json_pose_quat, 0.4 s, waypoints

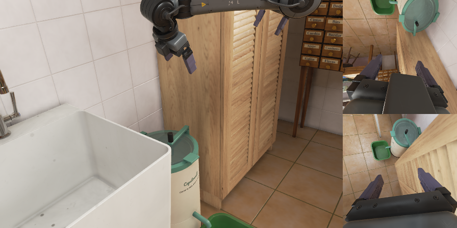R 508 -200 1067, 21 41 -89, 95 11 28, 94. L 447 349 1066, 24 -50 -83, 97 8 23, 94. Base. Camera -216 898 1333, 71 -53 -46, -63 -77 -8
{"right": {"position": [0.508, -0.200, 1.067], "rotation": [0.055, -0.626, -0.742, -0.233], "gripper": 0.094}, "left": {"position": [0.447, 0.349, 1.066], "rotation": [0.271, 0.672, 0.682, -0.098], "gripper": 0.094}, "base": [0.000, 0.000, 0.000]}

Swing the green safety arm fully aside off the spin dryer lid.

{"right": {"position": [0.508, -0.200, 1.066]}, "left": {"position": [0.447, 0.348, 1.066]}, "base": [0.006, 0.054, -0.225]}
